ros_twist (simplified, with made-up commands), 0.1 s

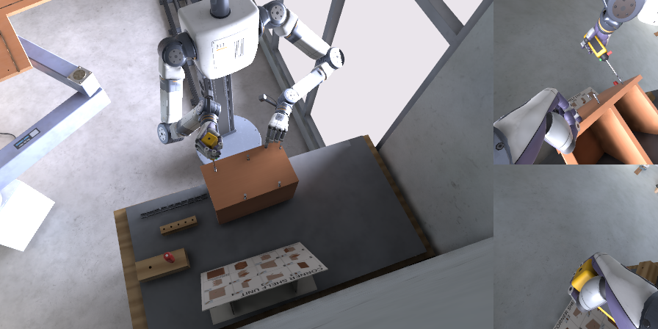R 568 -256 441, 97 24 10, 22 -96 18, 0, tips 24 50 101, 20 49 118, 6 30 86, -8 26 86, -23 38 100. L 515 -35 224, 51 -61 -61, -46 41 -79, 0, tips 21 -44 80, 17 -50 125, 6 -44 74, -10 -40 66, -23 -38 59. Base. Camera 1052 -410 1412, -38 20 -90, 46 89 0

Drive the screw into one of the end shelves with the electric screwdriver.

right_twist: {linear: {x: 0.000, y: 0.000, z: 0.000}, angular: {x: 0.00, y: 0.00, z: 0.00}}
right_gripper: {position: 0.000}
right_thumb: {thumb_x: 0.000, thumb_y: 0.000, thumb_z: 0.000}
right_index: {index_x: 0.000, index_y: 0.000, index_z: 0.000}
right_middle: {middle_x: 0.000, middle_y: 0.000, middle_z: 0.000}
right_ring: {ring_x: 0.000, ring_y: 0.000, ring_z: 0.000}
right_little: {little_x: 0.000, little_y: 0.000, little_z: 0.000}
left_twist: {linear: {x: 0.000, y: 0.000, z: 0.000}, angular: {x: 0.00, y: 0.00, z: 0.00}}
left_gripper: {position: 0.000}
left_thumb: {thumb_x: 0.000, thumb_y: 0.000, thumb_z: 0.000}
left_index: {index_x: 0.000, index_y: 0.000, index_z: 0.000}
left_middle: {middle_x: 0.000, middle_y: 0.000, middle_z: 0.000}
left_ring: {ring_x: 0.000, ring_y: 0.000, ring_z: 0.000}
left_little: {little_x: 0.000, little_y: 0.000, little_z: 0.000}
cmd_vel: {linear: {x: 0.000, y: 0.000}, angular: {z: 0.00}}
